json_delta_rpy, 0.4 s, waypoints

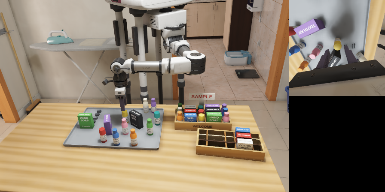R 370 -432 111, 1 -1 -100, -81 58 -1, 46. Base. Camera 1364 -864 759, -76 43 -49, 53 85 -7

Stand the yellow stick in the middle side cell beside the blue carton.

{"arm": {"position": {"x": -1.6, "y": 1.0, "z": -44.8}}, "base": {"forward": -0.1, "left": 0.0, "turn_left": 0.0}}
